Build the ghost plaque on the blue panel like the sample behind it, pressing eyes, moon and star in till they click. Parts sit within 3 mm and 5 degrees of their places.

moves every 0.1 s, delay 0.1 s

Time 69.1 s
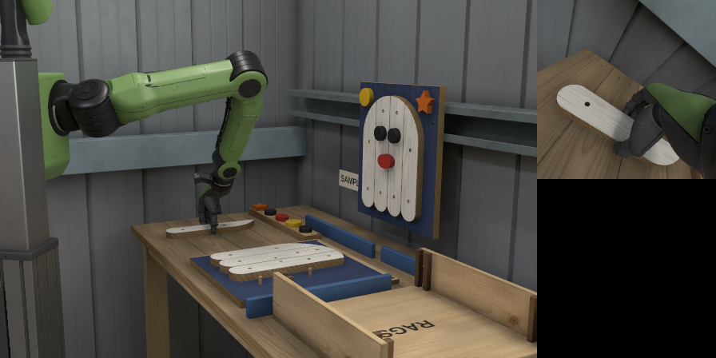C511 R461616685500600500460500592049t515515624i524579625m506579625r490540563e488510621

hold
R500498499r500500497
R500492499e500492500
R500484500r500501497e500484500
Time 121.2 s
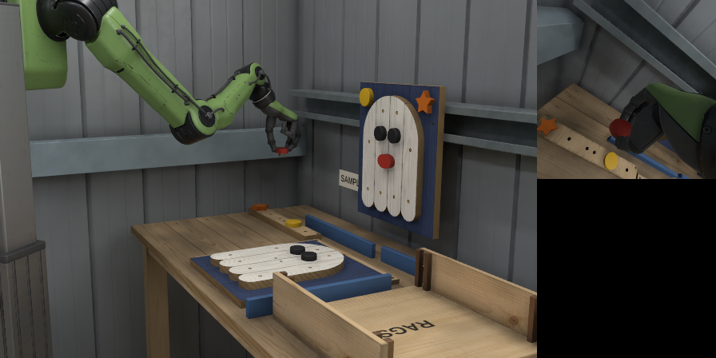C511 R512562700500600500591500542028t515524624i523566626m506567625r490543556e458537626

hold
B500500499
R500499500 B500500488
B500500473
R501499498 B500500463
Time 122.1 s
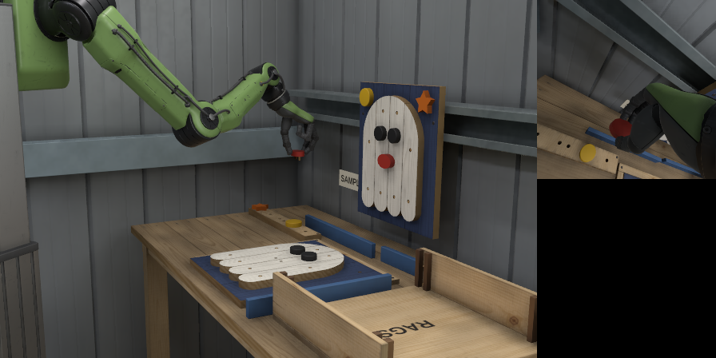C511 R522562683500600500595500533028t515524624i523566626m506567625r490543556e460537616

hold
hold
hold
hold
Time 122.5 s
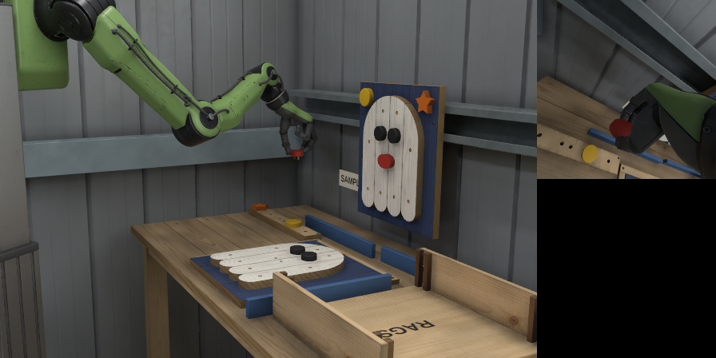C511 R522562684500600500594500533028t515524624i523566626m506567625r490543556e460537616

hold
hold
hold
R498504492500501499500
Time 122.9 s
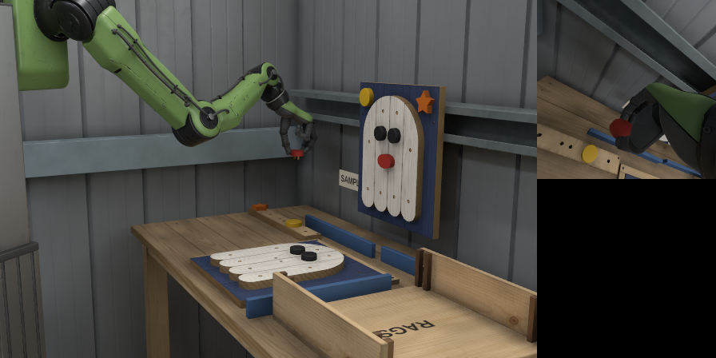C511 R521562684500600500594500533028t515524624i523566626m506567625r490543556e460537616

R496509483501502497500
R494515473501502496500
R492519464501503495500
R491522458501503495500
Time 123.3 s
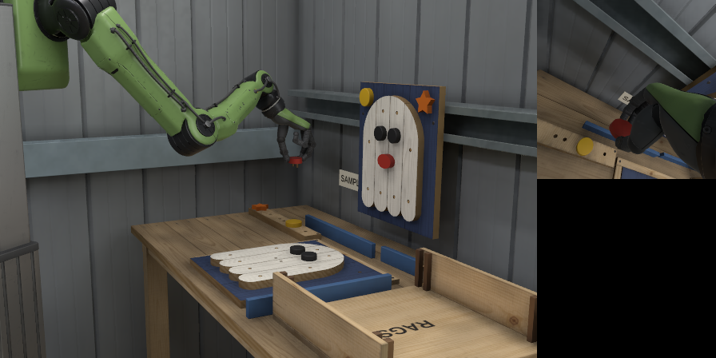C511 R520567675505600501595495530028t515524624i523566626m506567625r490543556e459541608

R491524455501503495500
R491524454501502495500
R490523454501501495500
R490523453501500496500t501519495
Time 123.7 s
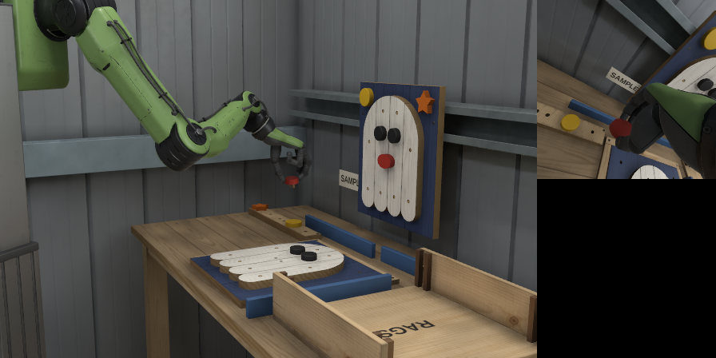C511 R516577655514599502595486527028t515524624i523566626m506567625r490543556e457545583

R491522453501500497500
R491522453501499498500
R492522453500497500500
R492522452500496501500
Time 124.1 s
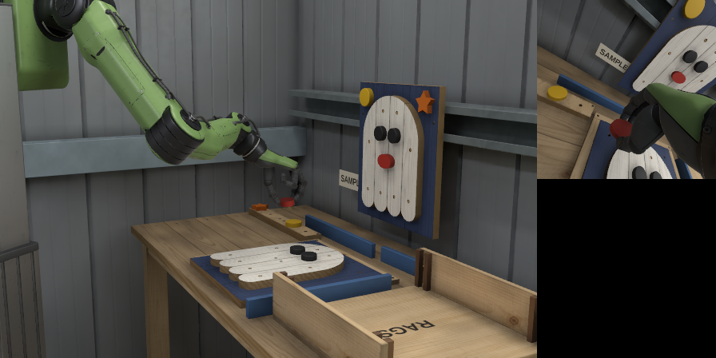C511 R512587634517598504594482528028t514524624i523566626m506567625r490543556e456537558

R492520452499496503500
R493520451498496505500
R494519452498495507500
R494517456498495508500
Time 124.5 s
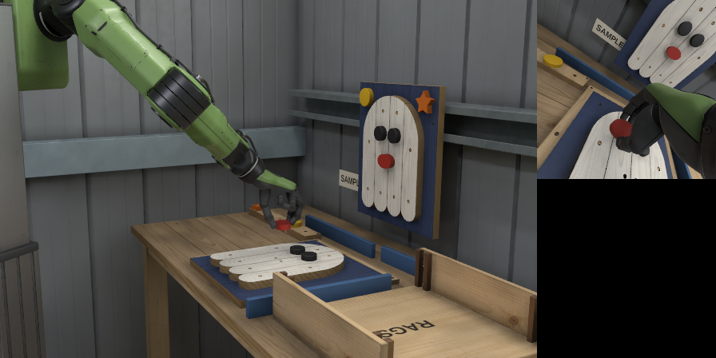C511 R510595613512599504593487534028t514524624i523566626m506567625r490543556e461518541

R495514462497497508500
R497510471497498507500
R498506480498498505500
R499502489
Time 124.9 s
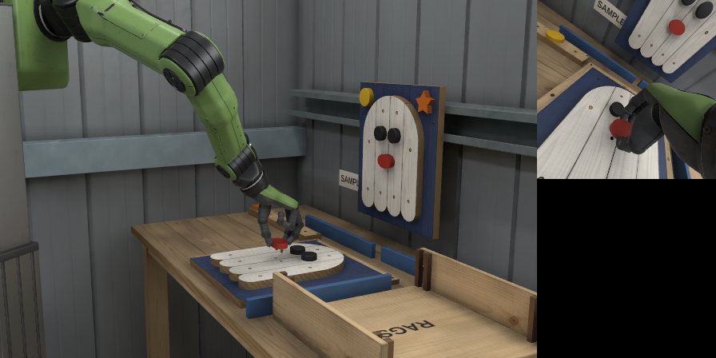C511 R508601598501600501592498540028t514524624i523566626m506567625r490543556e468502537

R499500497t503519496i499486496
hold
hold
R500498500500502500500
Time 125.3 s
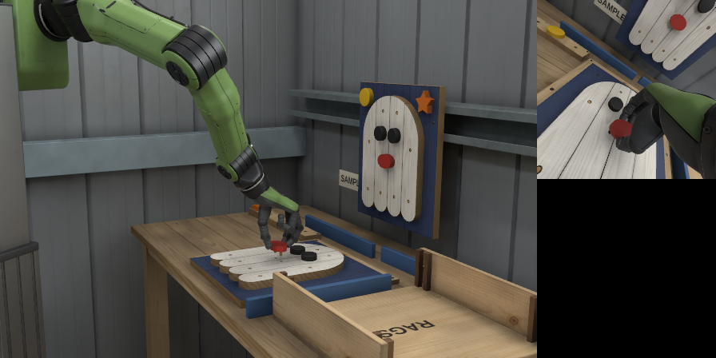C511 R507601597500600500592500540028t513523625i524565626m506567625r490543556e469500538

R500496501500503500500t504520495m500494498
R500497501
hold
hold
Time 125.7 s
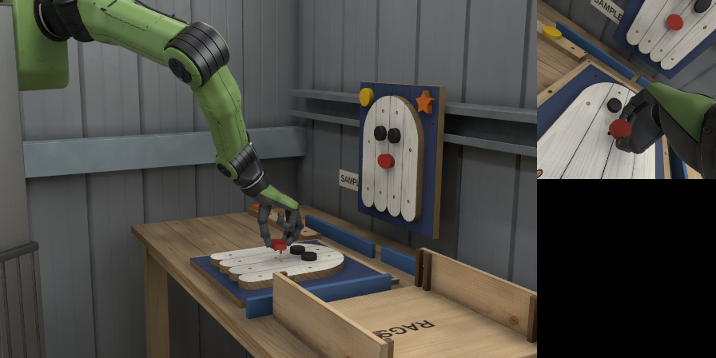C511 R507600597500600501593500537028t514523625i525565626m506567625r490543556e470498538

R500502500e500502500
R500508500e500508500
R500514500e500514500
R500515501e501514500
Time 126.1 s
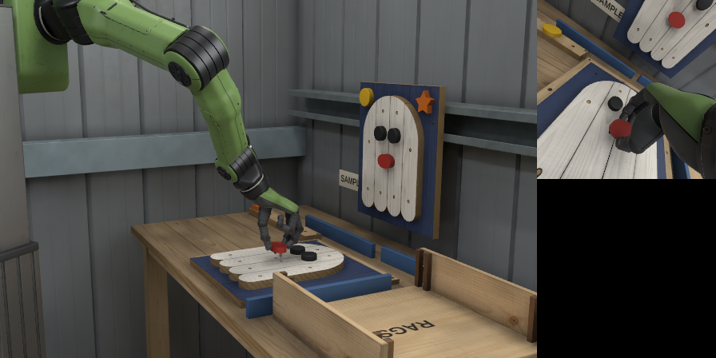C511 R507603597500600501593500537028t514523625i525565626m506567625r490543556e470500538

R500509501e501509501
Re500502500
hold
hold
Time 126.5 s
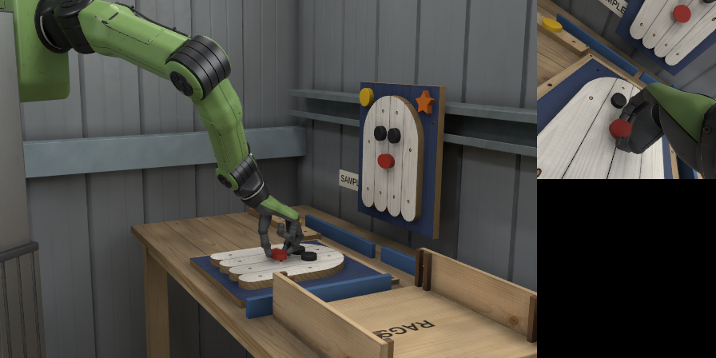C511 R508606597500600501593500538028t514523625i525565626m506567625r490543556e471504539

Rt505520495
hold
R500501500
R500502500501500500500
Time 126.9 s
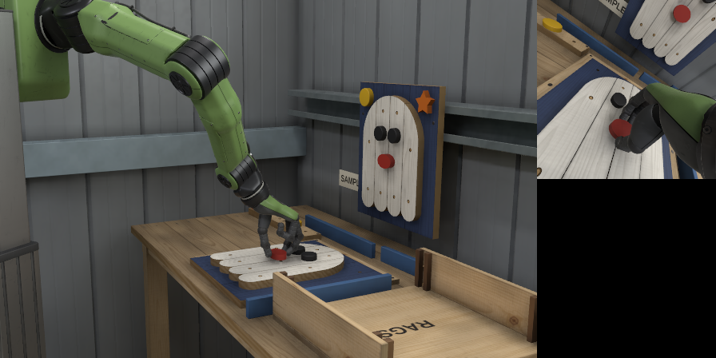C511 R507606597500600501593500538028t515523625i525565626m506567625r490543556e470504538

R499503500
R499503500t503520495i497487496m500495498
Rt501509498i499494498m500498499
Rt500499500i501500500m500501500
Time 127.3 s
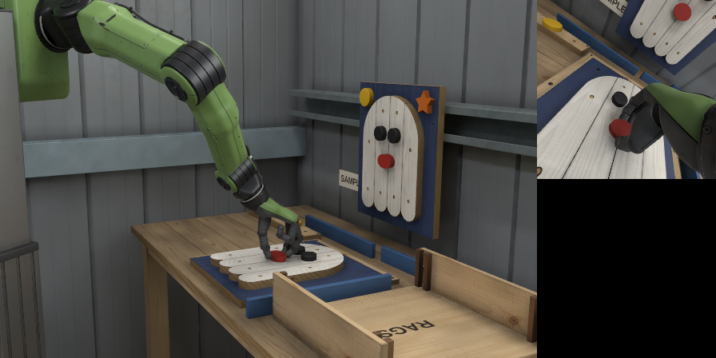C511 R507608597500600502593499537028t515523625i524565626m506567625r490543556e469506537

Rt500498500i501502500m500502500
Rt500497500i500503500m500503500
Rt500497500i499504500m500504500
Rt500495500i499509500m500506500r500499503
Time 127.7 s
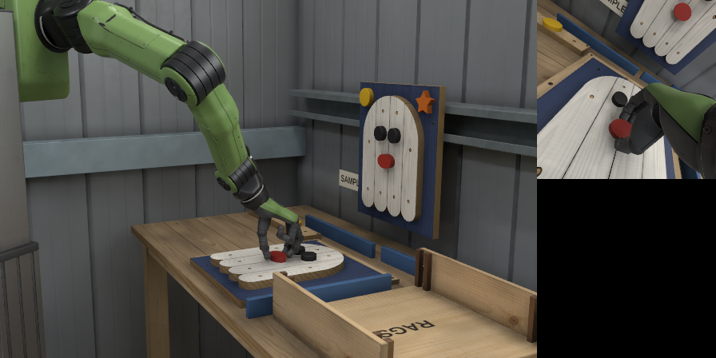C511 R507608597500600502593499538034t515520625i525568626m506569625r490543556e469507537

Rt500497500i499507500r500498506
Rt500499499r500498508
Rt500501500
Rt500501500r500499504
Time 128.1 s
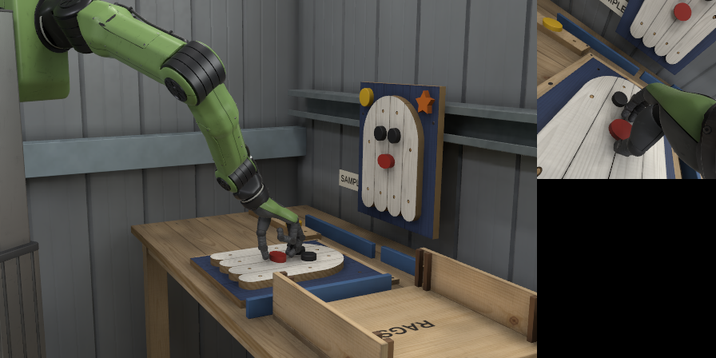C511 R507608597500600501593499538043t515517624i524575626m506575625r490541562e469506537

Rm500501500r500500503
hold
hold
R500499500
R500494500e498496499
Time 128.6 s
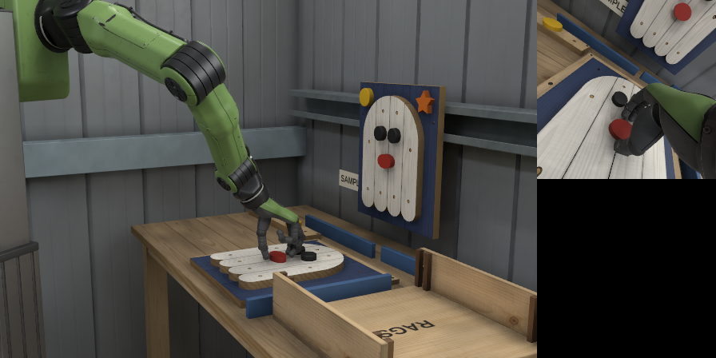C511 R507608597500600501593499537043t515518625i524575626m506576625r490540566e469506537

R500486501e498489499
R499481500e499482499
R499481500e499482499
R500486500e498487499
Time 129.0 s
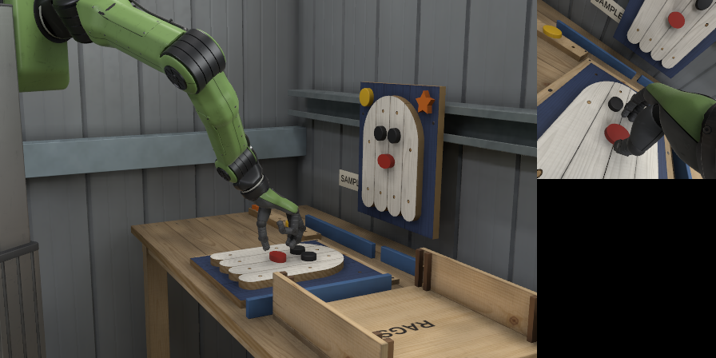C511 R507601597500600501593499538043t515518625i524575626m506576625r490540566e469501537

R500494500e499495499
hold
hold
hold
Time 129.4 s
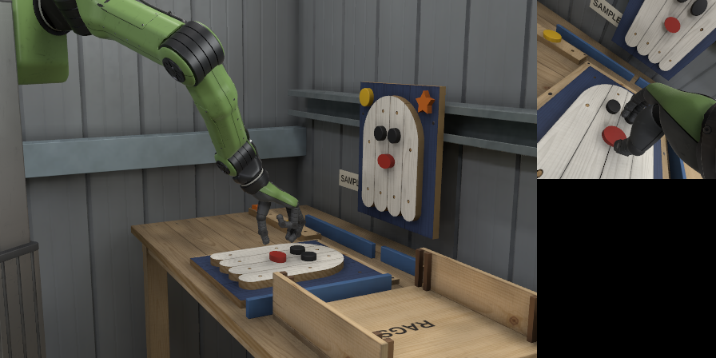C511 R507599597500600502593499538043t515518625i524575626m506576625r490540566e468498537

hold
R501500508501500498500t500496500i500505500m500505501
R503501519502501496500t500495500
R504502531503501494500m500504500
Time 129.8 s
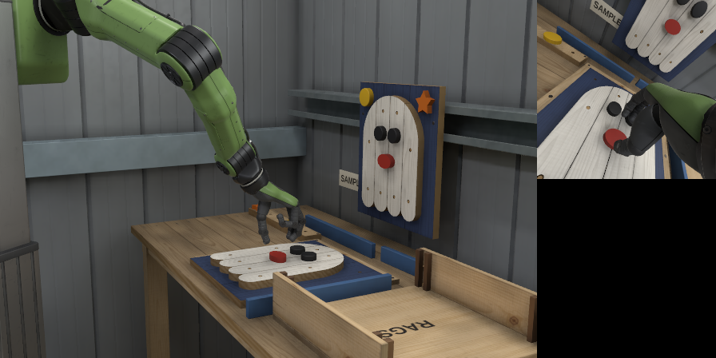C511 R508599599502600503593497537047t515516625i524578626m506578626r490540566e467500537

R505503542503501493500
R507504549501501494500
R508505554500501496500
R509504555499501498500
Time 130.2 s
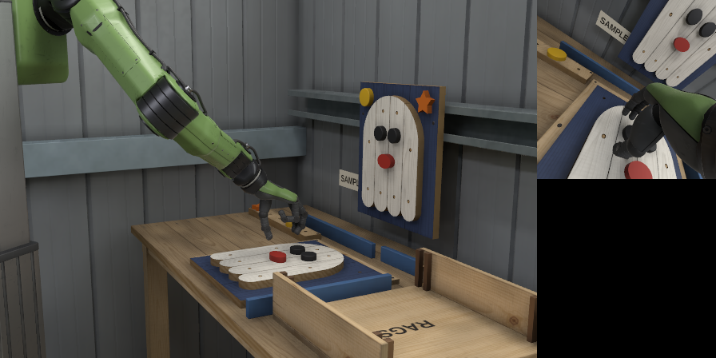C511 R510601618511599505593488535052t515513625i524580626m506580625r490540566e456522542

R510503555
R511502554498499501500
R511502554497498502500
R511502554497497503500
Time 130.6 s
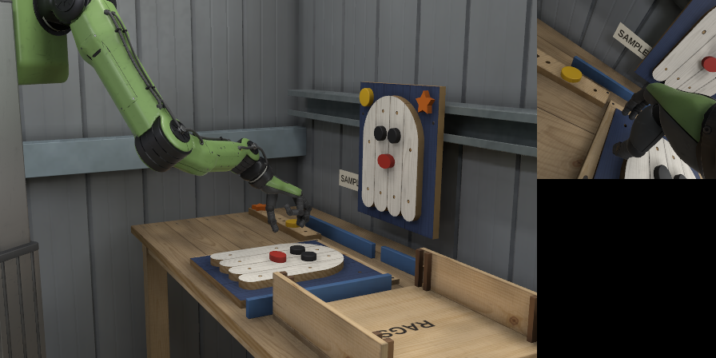C511 R515603642511599502593489536052t515513625i524580626m506580625r490540566e450541565

R510502554497497504500
R510501553497496505500
R509500553498495505500
R507500548499495504500
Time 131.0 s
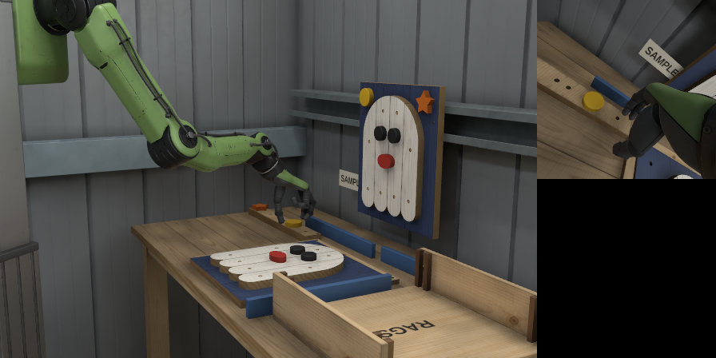C511 R519604666504600498591497541052t515513625i524580626m506580625r490540566e450546594

R504500542500495503500
R501500531502496502500
R499499520503498500500
R499500509
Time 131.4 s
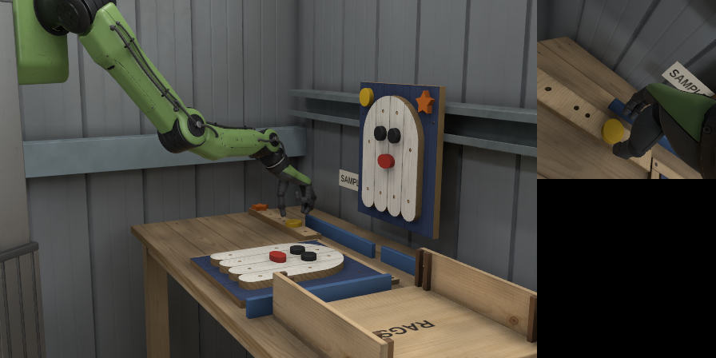C511 R520604682500600498588501547052t515513625i524580626m506580625r490540566e453541614

hold
R500500500500500500500
hold
R500501500
R499508499500499500500
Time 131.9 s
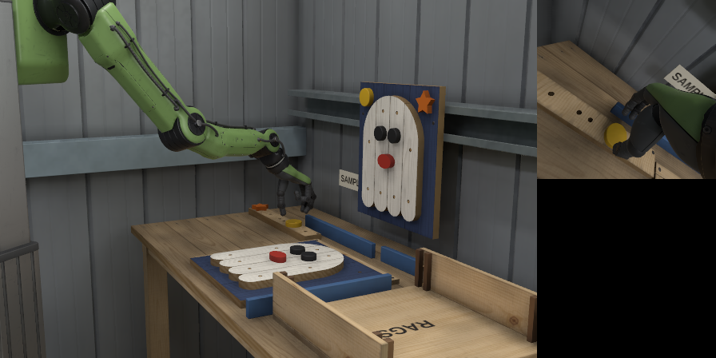C511 R520604684500600500588500547052t515513625i524580626m506580625r490540566e453540616

R499515499500498500500
R500516500
R501513501501499500500
R500507500
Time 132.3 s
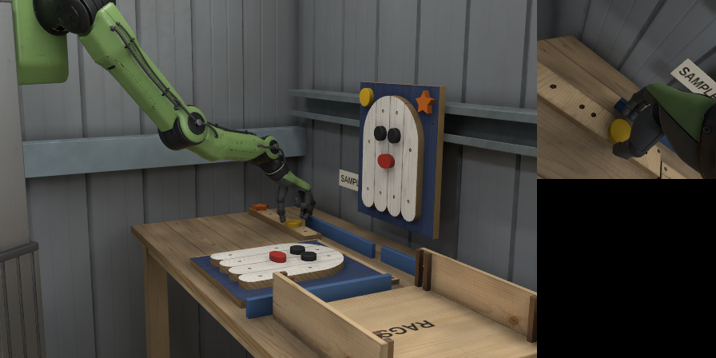C511 R519609683500600500587500549052t515513625i524580626m506580625r490540566e453539618

R499502499500499500500
hold
Rt500506500i500495500m500496500
R500500500500500500500m500495500
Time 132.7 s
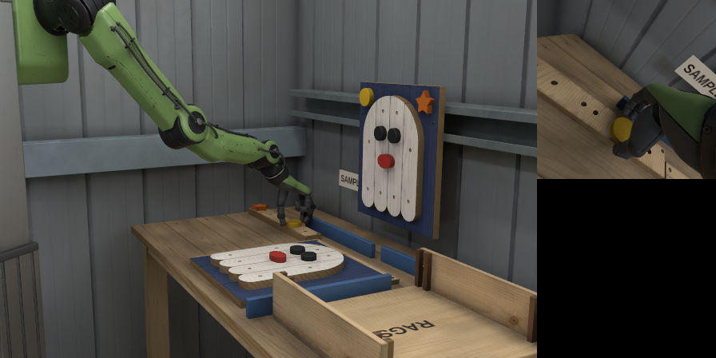C511 R519611684500600500587500550052t515513625i524580626m506580625r490540566e453539618

Rt500506500i500495500m500495500
Rt500505500i500494500m500495500
Rt500505500i500494500m500495500
Rt500499500i500497500m500499500
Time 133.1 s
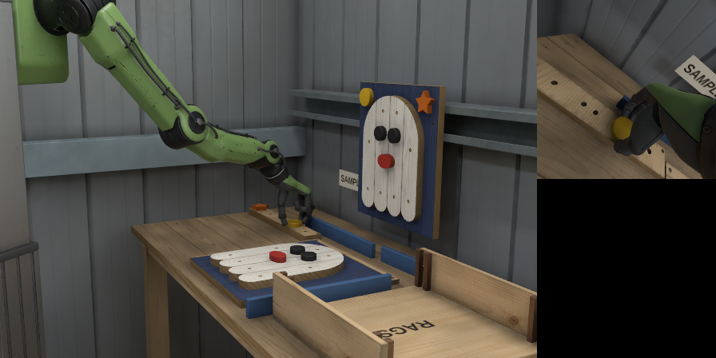C511 R519611684500600500587500550041t515519625i524575626m506575625r490540566e453539618

Rt500507498i499497499m500498499r500500499
Rt501515497i499494498m500495498r500500497
Rt502521495i499491498m500492498
Rr500500497
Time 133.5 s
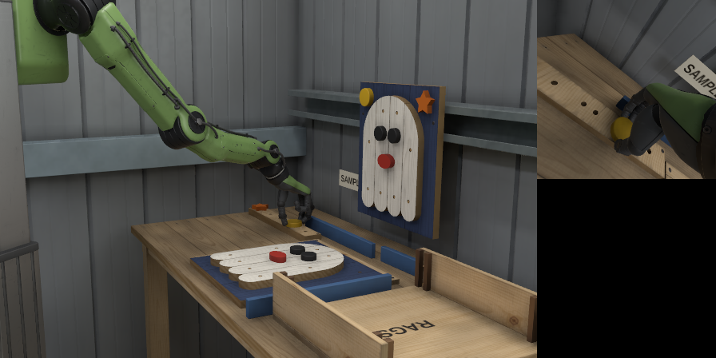C511 R519611684500600500587500550039t515519624i524573626m506574625r490541565e453539618

Ri499490498m499491498r500500497
hold
Ri499489498r500500497
R500499500
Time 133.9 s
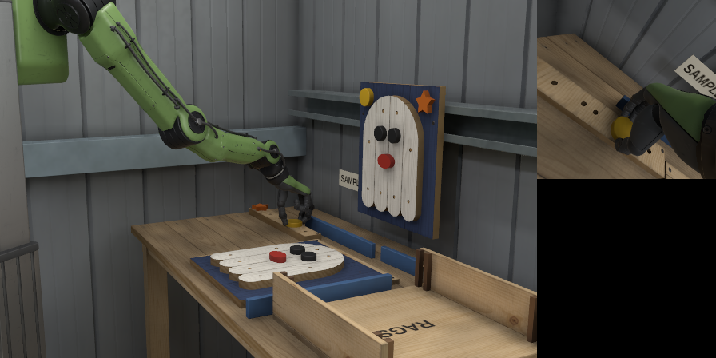C511 R519611683500600500587500550038t515521624i524573625m506574625r490541561e453539618

R500493500500501500500t501518496r500501497
R500486499500502500500
R503482490499504500500
R506482480498506500500m500491497r500501498
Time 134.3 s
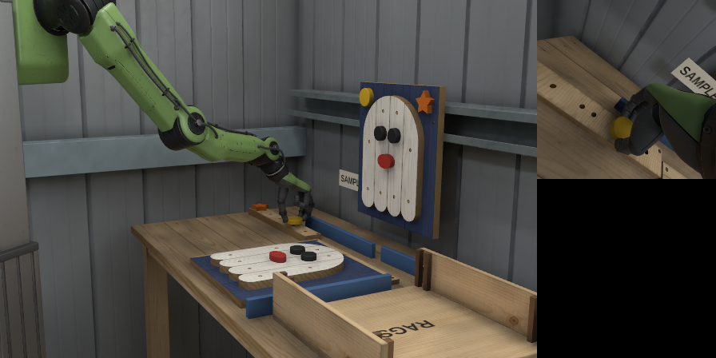C511 R520608683500600500587500549038t515521624i524573626m506573625r490541558e452540617

R506487468499511501500
R507492458501516501500
R507496455502517501500
R506498455502518501500
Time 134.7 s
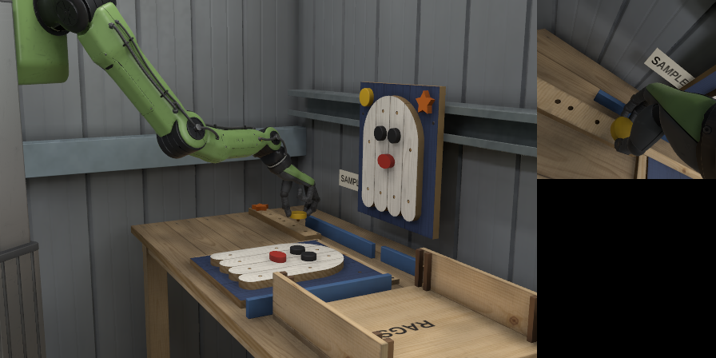C511 R522602670499600499594501534038t515520624i524572626m506573625r490542556e454542604

R505500456501518501500
R505502456501517500500
R506505458500515500500
R506508462500512500500
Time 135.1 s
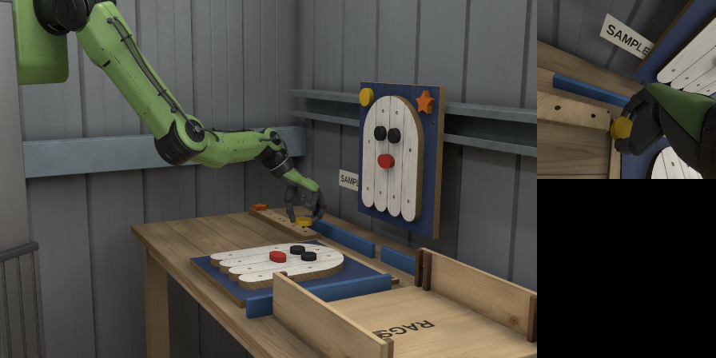C511 R525602651499600502600501507038t515520624i524572626m506573625r490542556e455543589

R505510473499506499500
R505510484498501500500
R503506493
hold
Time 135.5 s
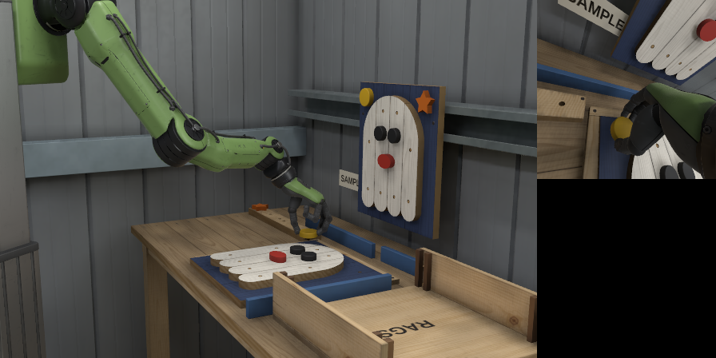C511 R527606638500600501600500496038t515520624i524572626m506573625r490542556e455542582

hold
hold
hold
R500500500500498499500
R500500500500497499500
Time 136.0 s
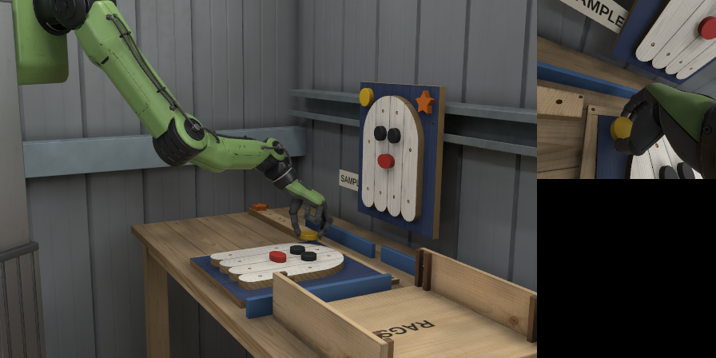C511 R527607638500600500600500496038t515520624i524572626m506573625r490542556e456542582

hold
R500501500499498500500
R499501500499497499500
R499501501500497499500
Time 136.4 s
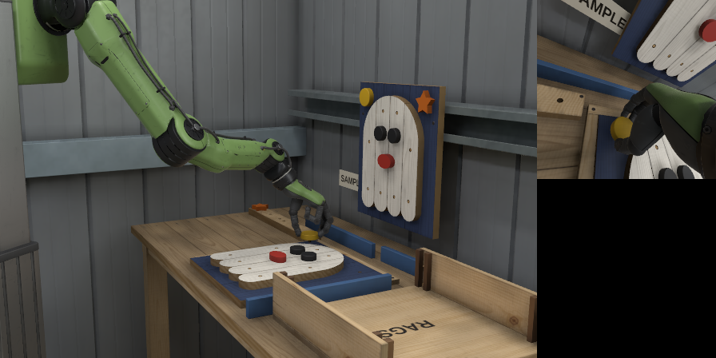C511 R527607638501600499600499500038t515520624i524572626m506573625r490542556e455542582

R500503500500497499500
R500505500500497500500
R499507500500498500500
R500506501500498500500
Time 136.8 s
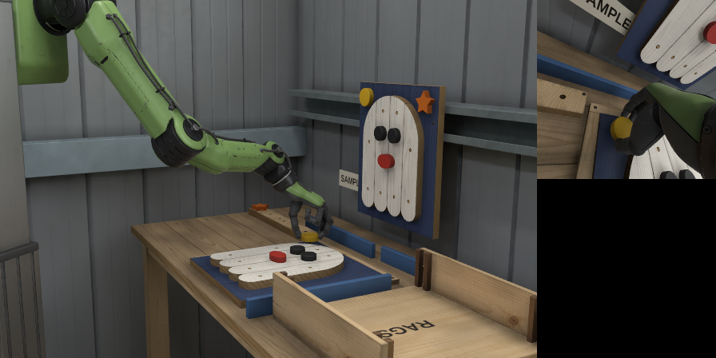C511 R527608638502600499600498505038t515520624i524572626m506573625r490542556e455542581

R500504500
hold
hold
hold
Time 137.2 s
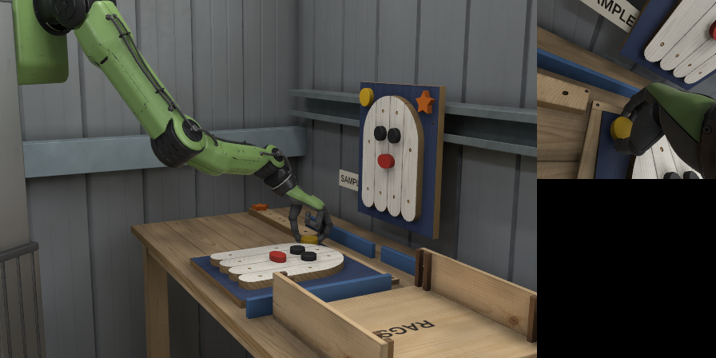C511 R527610638502600499600498507038t515520624i524572626m506573625r490542556e455543582

R500503500500499500500t501521495i498489497m500491497r500501500
R500505500500498500500t500516497i498491498m500493498
Rt500505499i500497499m500498499r499500500
R500501500t500499500i501501500m500501500r500499500
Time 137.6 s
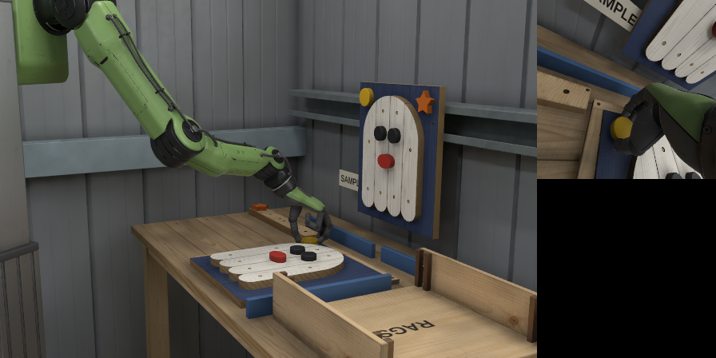C511 R527611638502600499600498508038t515520624i524572625m506573625r490543556e454543582

Rt500498500i501502500m500502500
Rt500497500i500504500m500503500
Rt500496500i500504500m500504500
Rt500495500i499507500m500505500r500499504
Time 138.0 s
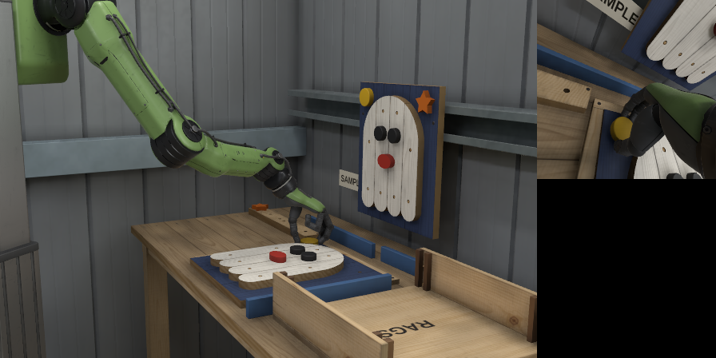C511 R527612638502600499600498508043t515517624i525575625m506575625r490542556e454543582

Ri499505500r500498506
Rm500503500r500499508
hold
R500499500500501500500r500500504
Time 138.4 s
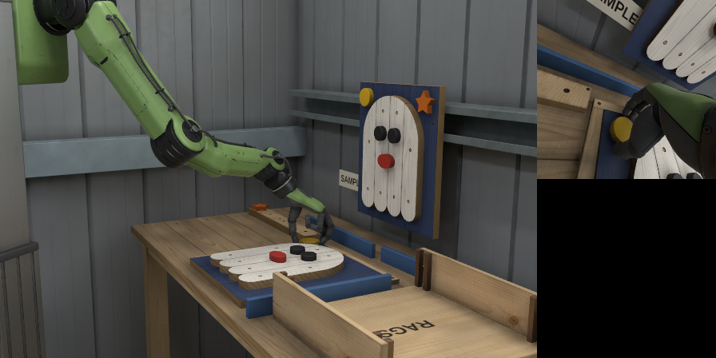C511 R527612638502600499600498508053t515513624i524581625m506580625r490540562e454543582

R500494500500505501500
R500488500501509502500
R496489500501507501500
R489494499500501501500
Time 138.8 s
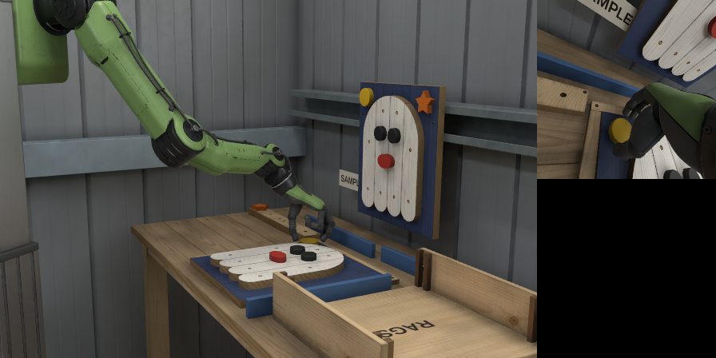C511 R527609638501600500600499501054t515513624i524581625m506581625r490540566e455542582

R481499498499496500500
R477501499500494500500
R484504499500495500500
R494506500500497500500
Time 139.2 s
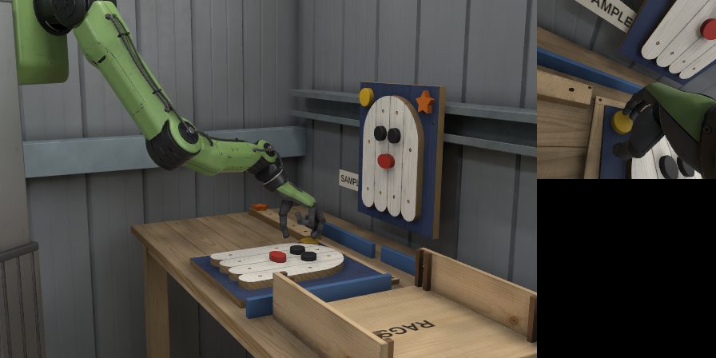C511 R520608637500600500600500504054t515513624i524581625m506581625r490540566e452543577

R499508501500497500500
R500509501500497500500
R499511500500497501500
R499514499499497501500m500501501
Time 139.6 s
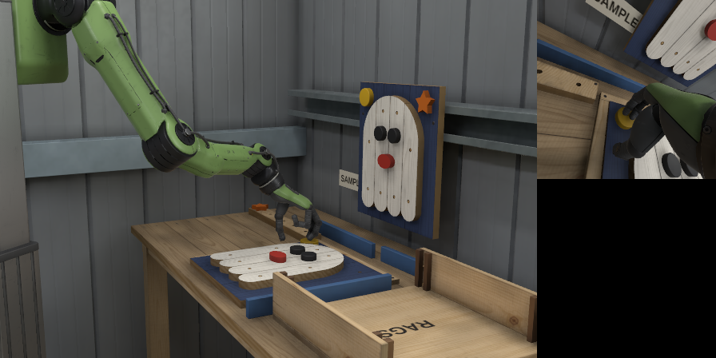C511 R519609637501600500600499509053t515512624i523581625m506580624r490540566e451544576

R499514499
R498512500m501502502
R498505500499503503500i501501501m501503502
R499498500499506503500
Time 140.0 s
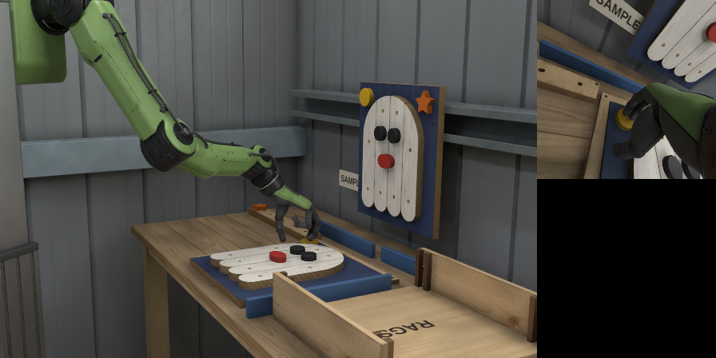C511 R519610637502600501599498512052t515512624i523580625m506579624r490540566e451544576

R504495501499507502500
R509495502500506501500m500502501
R515497503500505500500m499500500
R520500503500505500500m499499499
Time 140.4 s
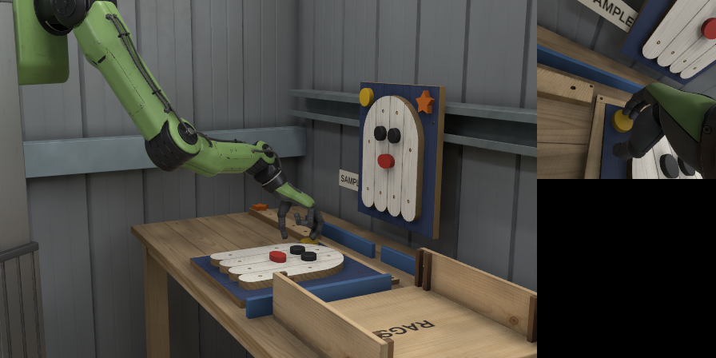C511 R521608637500600500600500503054t515512624i524581626m507582626r490540566e453543578

R516503502
R508505500500500500500
R502507499500497500500
R500508499500496500500
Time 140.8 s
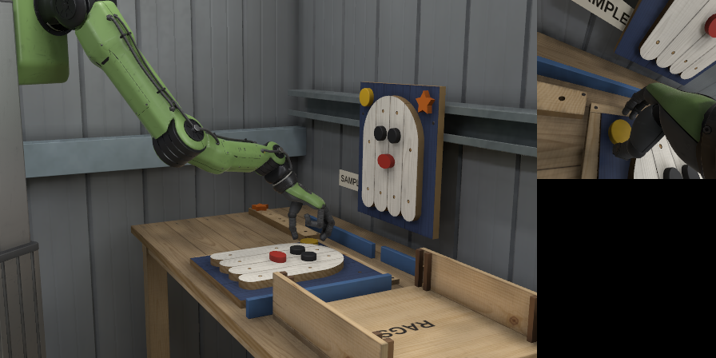C511 R527610638500600500600500499054t515512624i524581626m506581625r490540566e455542583

R499506499
hold
hold
Rt500504500i500496500m500496500
